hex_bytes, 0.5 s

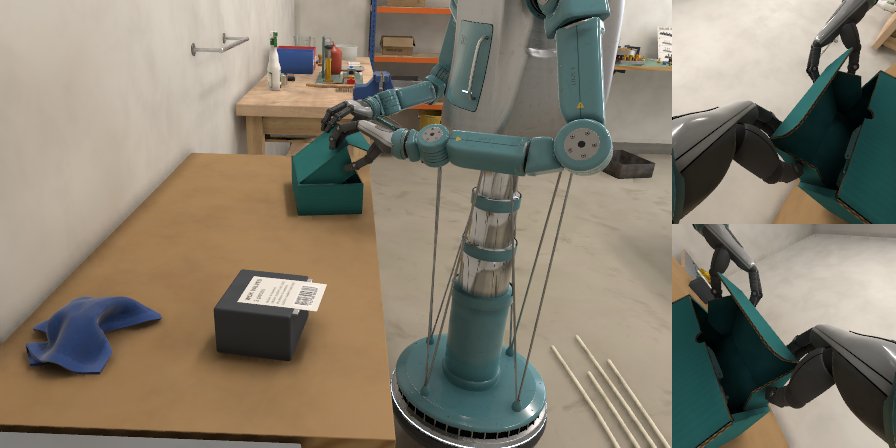R -2 345 1380, -65 65 -40, -35 -72 -60, 45, tips 13 17 124, 21 80 125, 4 75 125. L 24 344 1188, -73 65 21, 50 72 -48, 45, tips 14 -17 124, 21 -79 126, 4 -75 125. Base. Camera 1331, 1 40 92, 100 -2 0

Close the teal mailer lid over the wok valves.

80080080080080080062780A8098017FE8078018008008008008008008067FC80960080A8148007FE8037FF800800800800800800
